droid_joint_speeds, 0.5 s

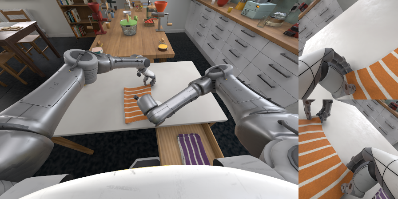R joints 69 33 -97 131 49 -107 172, 459 -63 826, -1 16 -99, 59 -80 -14, 28, tips 15 29 134, 25 73 136, 7 73 135, -11 73 131. L joints 85 18 -95 58 115 -43 -37, 723 -52 826, -1 15 -99, -13 98 15, 28, tips 15 -29 134, 25 -73 135, 6 -72 136, -12 -73 132. Torso joints 723. Base. Camera 131 -7 1413, 60 -5 -80, -9 -100 0

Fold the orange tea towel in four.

[0.03, 0.06, -0.04, 0.04, 0.00, 0.00, -0.01, 0.73, 0.000, 0.000, 0.000, 0.000, 0.000, 0.000, 0.000, 0.000, 0.000, 0.000, 0.000, 0.000, 0.00, -0.07, 0.03, -0.07, 0.00, -0.01, 0.02, 0.73, 0.000, 0.000, 0.000, 0.000, 0.000, 0.000, 0.000, 0.000, 0.000, 0.000, 0.000, 0.000, -0.001, 0.000, 0.000, 0.000]
